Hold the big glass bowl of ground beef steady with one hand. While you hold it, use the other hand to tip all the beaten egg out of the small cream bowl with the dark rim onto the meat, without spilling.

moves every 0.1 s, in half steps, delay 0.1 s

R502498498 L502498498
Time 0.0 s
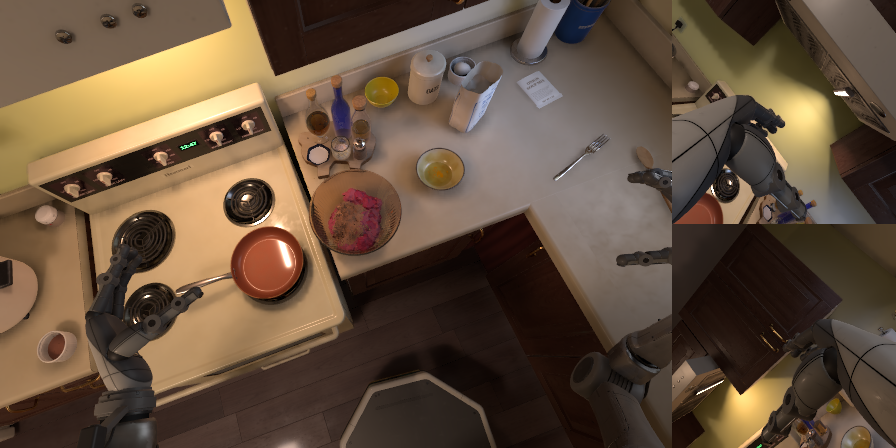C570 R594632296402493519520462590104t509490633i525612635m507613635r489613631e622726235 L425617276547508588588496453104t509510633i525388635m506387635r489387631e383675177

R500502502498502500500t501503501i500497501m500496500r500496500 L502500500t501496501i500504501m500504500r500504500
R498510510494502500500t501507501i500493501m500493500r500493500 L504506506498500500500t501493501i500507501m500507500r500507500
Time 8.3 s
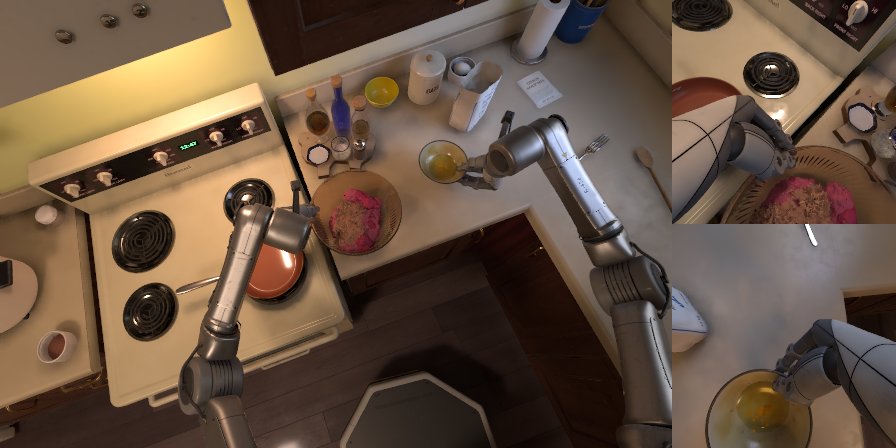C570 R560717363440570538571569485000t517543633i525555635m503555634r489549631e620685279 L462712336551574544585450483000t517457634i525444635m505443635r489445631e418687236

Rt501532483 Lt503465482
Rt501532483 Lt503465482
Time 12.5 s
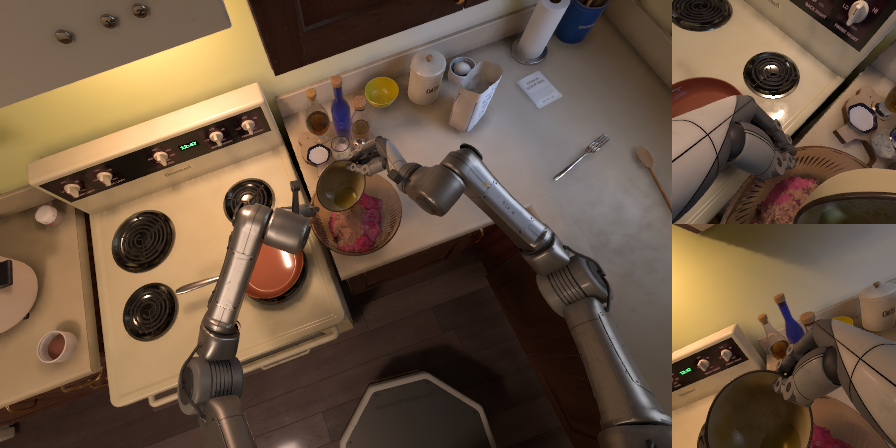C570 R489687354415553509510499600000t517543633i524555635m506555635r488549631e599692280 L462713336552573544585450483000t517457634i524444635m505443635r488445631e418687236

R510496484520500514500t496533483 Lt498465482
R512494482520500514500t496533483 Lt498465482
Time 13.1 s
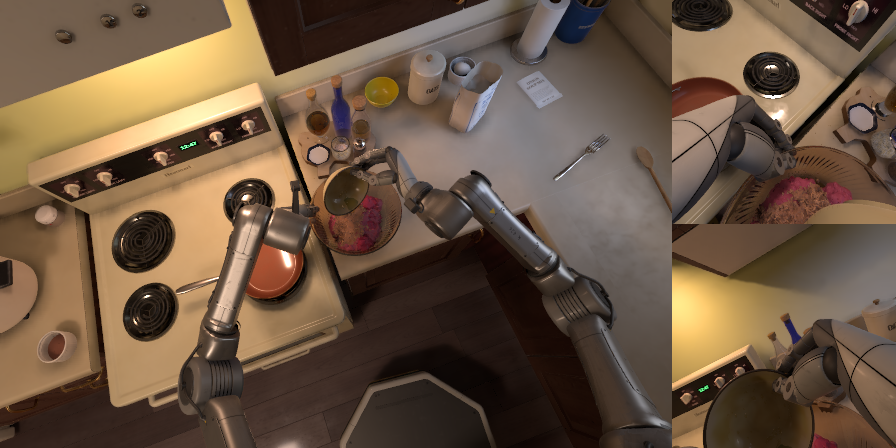C570 R492685350409537519511478597000t517543633i524555635m506555635r488549631e604703272 L462713336552573544585450483000t517457634i524444635m505443635r488445631e418687236

R510492482522500514500t496532483e496538466 Lt498465482
R510494482520500514500t495532483e488540462 Lt498465482
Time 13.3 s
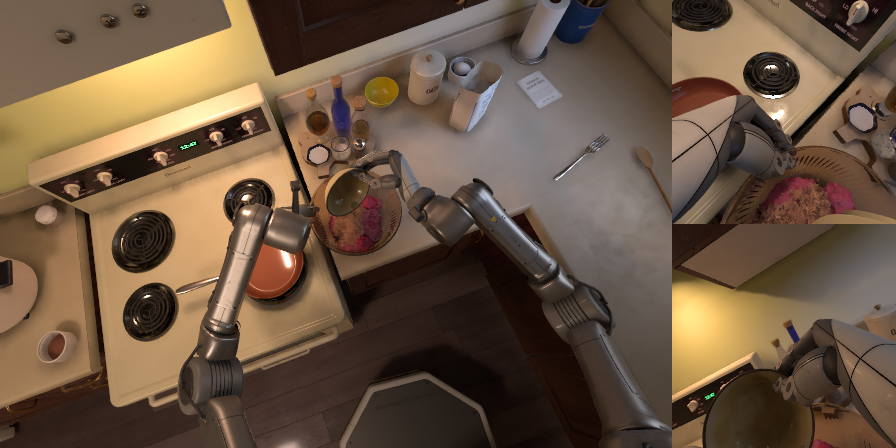C570 R493684349407530522513471595000t517543633i524555635m506555635r488549631e605706268 L462713336552573544585450483000t517457634i524444635m505443635r488445631e418687236

R510496482518500514500t495532483e490534468 Lt497465482
R508496484516500512500t495532483e494524476 Lt497465482r501505498
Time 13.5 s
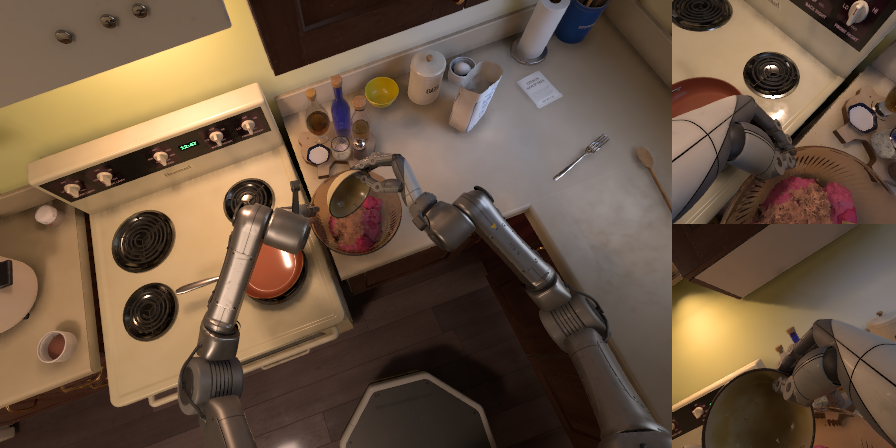C570 R494684347406524524514465592000t517543633i524555635m506555635r488549631e604711264 L462713336552573544585450483000t517457634i524444635m505443635r488445631e418687236

R506496488512500508500t495532483e494516484 Lt497465482
R504496492508500506500t495532483e494508490 Lt497465482
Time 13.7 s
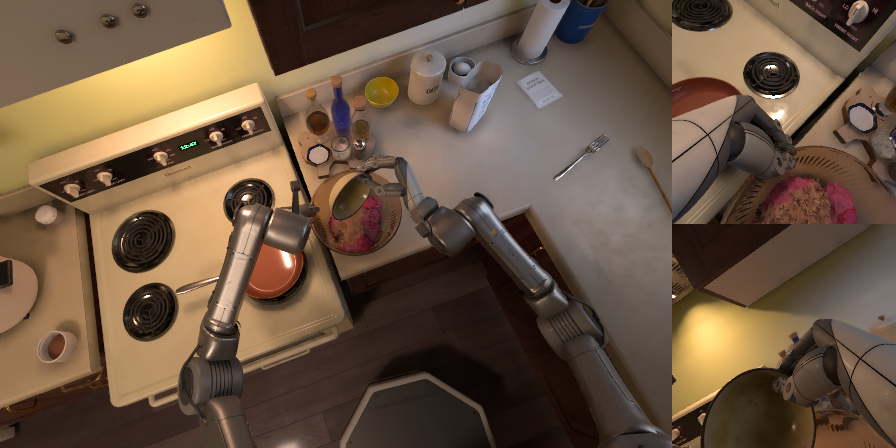C570 R495683346405518525516460590000t517543633i524555635m506555635r488550631e604714261 L462713336552573544585450483000t517457634i524444635m505443635r488445631e418687236

Rt495532484e496504496 Lt497465482
Rt494532484 Lt497465482
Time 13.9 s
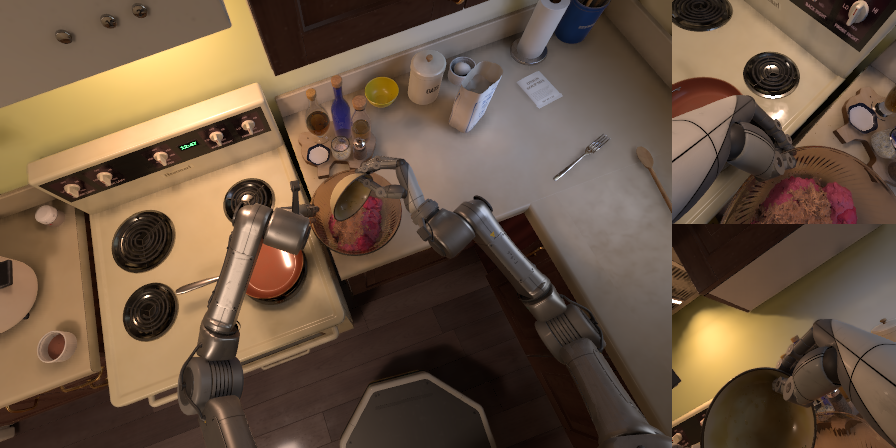C570 R495683345405516526517457589000t517543633i524555635m506555635r488550631e603715259 L462713336552573544585450483000t517457634i524444635m505443635r489445631e418687236

Rt494532484r500498499 Lt497465482
Rt494532484 Lt497465482
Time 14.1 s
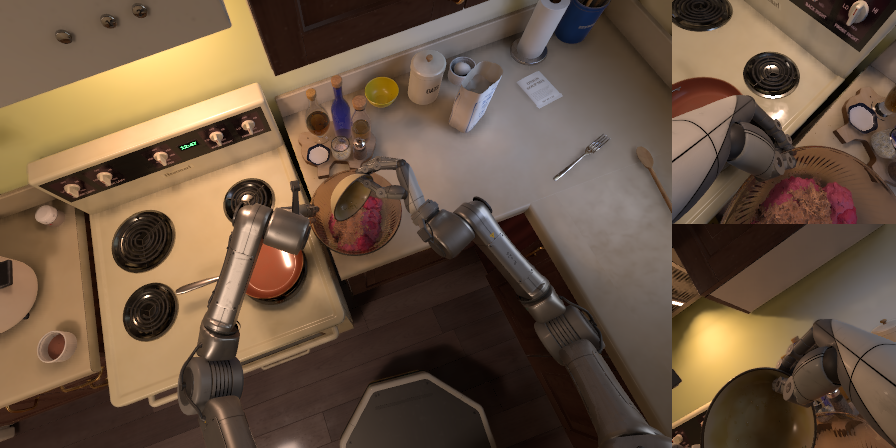C570 R495683345404515526517457589000t517543633i524555635m506555635r488550631e603716259 L462713336552573544585450483000t517457634i524444635m505443635r489445631e418687236

Rt494532484 Lt497465482
Rt494532484 Lt497465482
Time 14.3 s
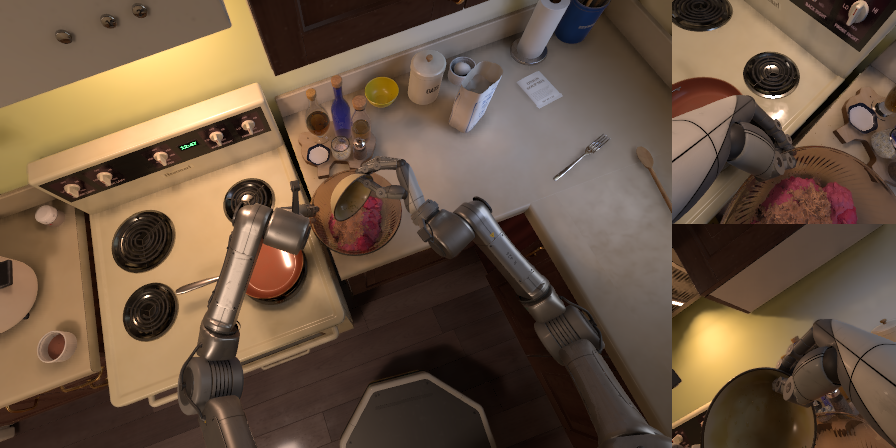C570 R495683345404515526517457589000t517543633i524555635m506555635r488549631e603716259 L462713336552574544585450483000t517457634i524444635m505443635r489445631e418687236

Rt494532484i497482491 Lt496465482
Rt494532484 Lt496465482
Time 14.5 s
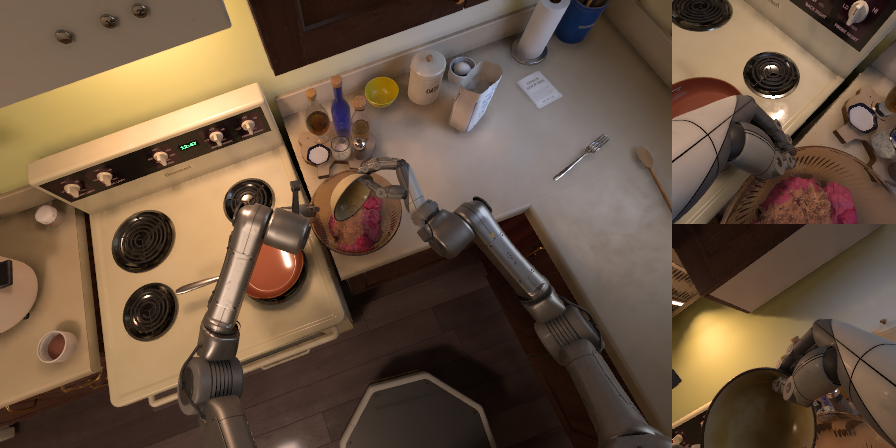C570 R495683345404515526517457589000t517543633i524555635m506555635r488549631e603716259 L462713336552574544585450483000t517457634i524444635m505443635r489445631e418687236

Rt493532483 Lt496465482
Rt493532483i497481490 Lt496465482
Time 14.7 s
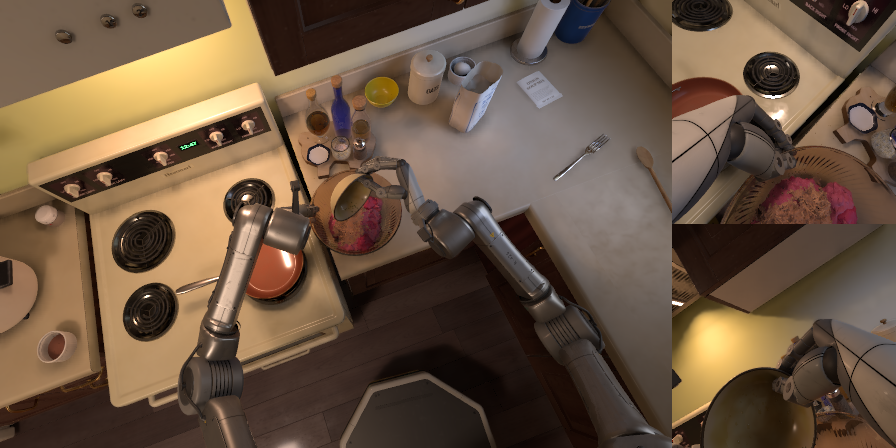C570 R495683345404515526517457589000t517543633i523555635m506555635r488549631e603716259 L462713336552574544585450483000t517457634i524444635m505443635r489445631e418687236

Rt493532483 Lt496465482
Rt493531484 Lt496465482
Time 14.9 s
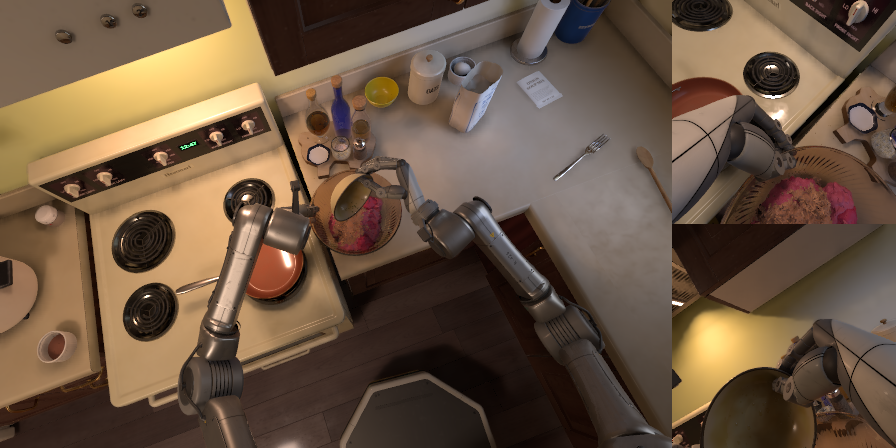C570 R495683345404515526517457589000t517543633i524555635m506555635r488549631e603716259 L462713336552573544585450483000t517457634i524444635m505443635r489445631e418687236

Rt493531484i496482491 Lt496465482
R500498500496500498500t493532484 Lt496465482
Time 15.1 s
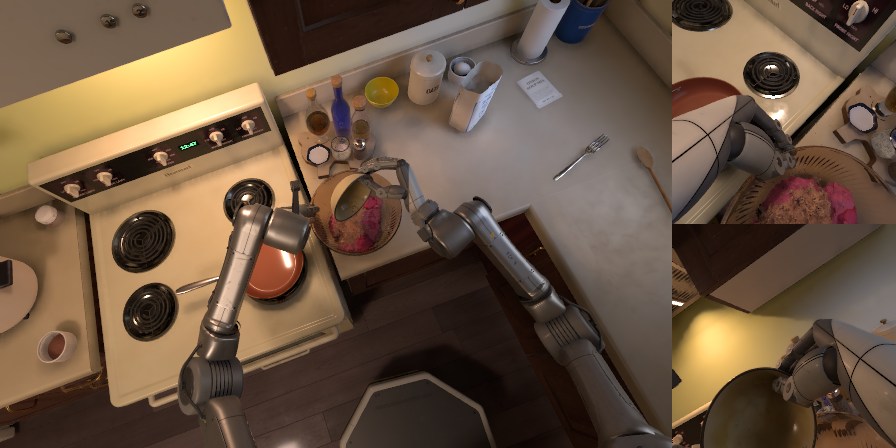C570 R495683345404515526517457589000t517543633i524555635m506555635r488549631e603716259 L462713336552573544585450483000t517457634i524444635m505443635r489445631e418687236

R498498504490500494500t493532483i496483491e490494510 Lt496465482
R492498512482500488500t493532484i495484492r501497498e476492514 Lt496465482
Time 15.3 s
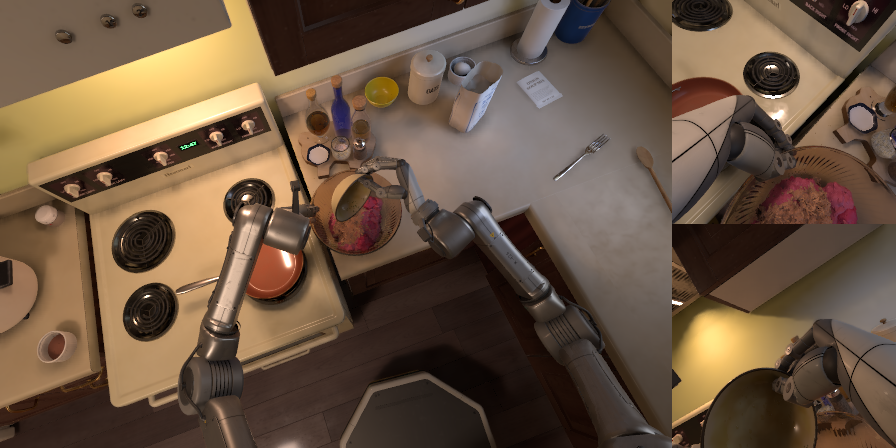C570 R495683345405516525517458589000t517543633i526554635m506555635r488550631e603715259 L462713336552574544585450483000t517457634i524444635m505443635r489445631e418687236

R486502518474500484500t492531484e468486522 Lt496465482
R484504520470500482500t492531484i498480490r500499499e468476532 Lt495465482
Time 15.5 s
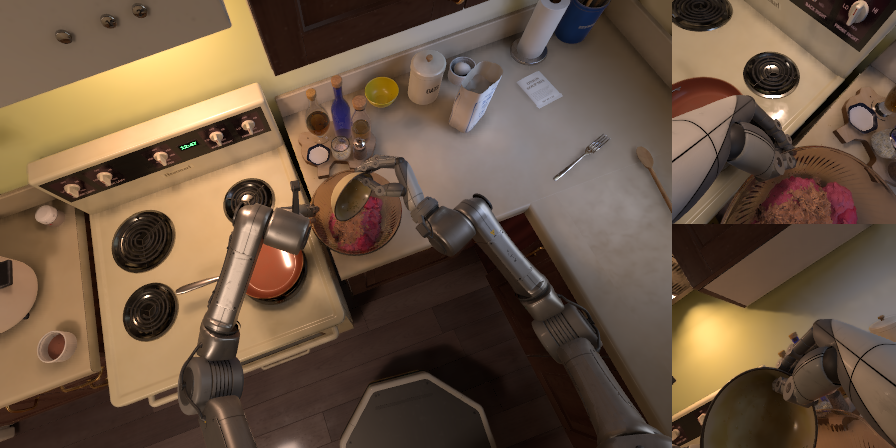C570 R494684347406523524514465592000t517543633i520556635m506554634r489549630e599714262 L462713336552574544585450483000t517457634i524444635m505443635r489445631e418687236

R486504522470502480500t492531484i501477488m500491495 Lt495465482
R484504522468502478500t492531484i500478489r500501501 Lt495465482i497517492
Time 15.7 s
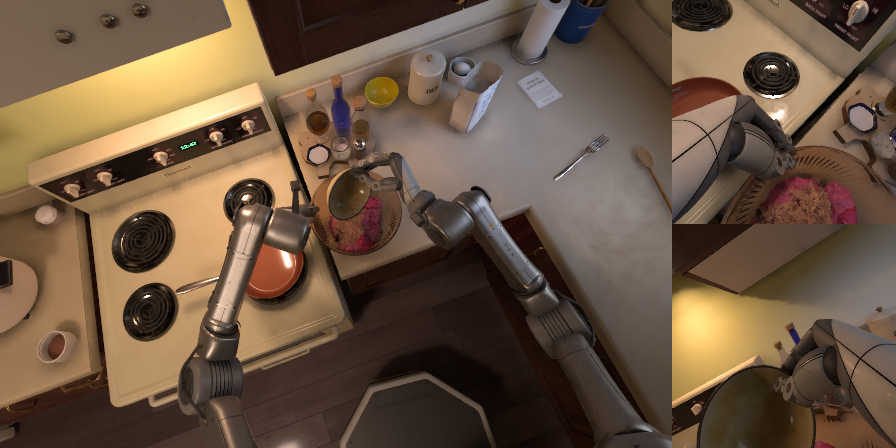C570 R492685349407530521513472595000t517543633i520556635m506554634r489548630e598713263 L462713336552573544585450483000t517457634i524444635m505443635r489445631e418687236

R484506520468502476500t492532484i497481491r500499500e480444554 Lt495465482
R486502520468502476500t492532484i497482491 Lt495465482i498519491
